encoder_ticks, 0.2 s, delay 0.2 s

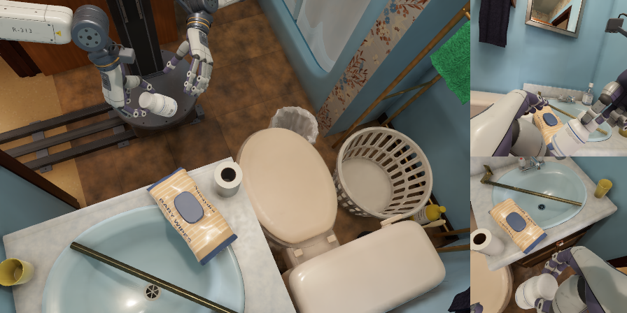R joints 104 38 -107 114 76 -68 141, 525 -63 1033, 1 61 -80, 60 -64 -48, 35, tips 15 21 124, 25 71 125, 6 71 125, -10 43 56, -22 42 51. L joints 15 34 -40 134 -4 -49 91, 491 31 1030, 42 -74 -53, -89 -24 -38, 96, tips 15 12 123, 21 -106 124, 4 -106 125, -13 -107 122, -28 -104 102. Torso joints 730. Base. Camera 994 -68 1826, -30 19 -94, 37 93 7
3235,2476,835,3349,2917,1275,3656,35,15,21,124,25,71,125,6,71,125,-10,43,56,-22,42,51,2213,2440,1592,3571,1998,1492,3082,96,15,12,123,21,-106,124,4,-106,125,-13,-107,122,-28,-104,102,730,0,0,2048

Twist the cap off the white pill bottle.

3250,2419,889,3409,2936,1273,3798,20,19,57,111,22,52,119,6,53,118,-10,44,56,-21,41,52,2212,2440,1592,3572,1998,1492,3082,96,15,12,123,21,-106,124,4,-106,125,-13,-107,122,-28,-104,102,730,0,0,2048
